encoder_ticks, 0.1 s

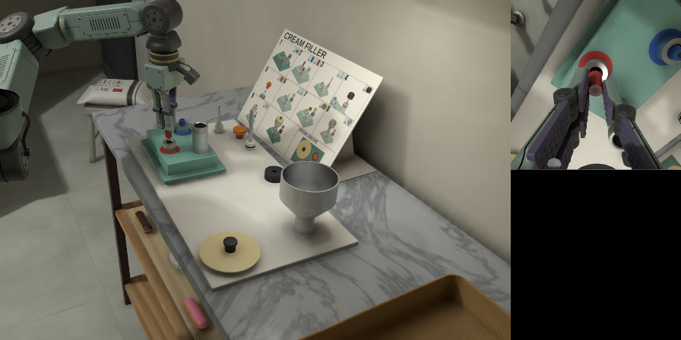R joints -65 106 67 117 65 102 9, 611 18 140, 1 0 -100, 92 39 0, 14. Torso joints 585. Camera 79 -909 664, 56 64 -53, 77 -64 5
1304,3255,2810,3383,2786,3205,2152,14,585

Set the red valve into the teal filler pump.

1303,3252,2810,3387,2789,3202,2151,8,585
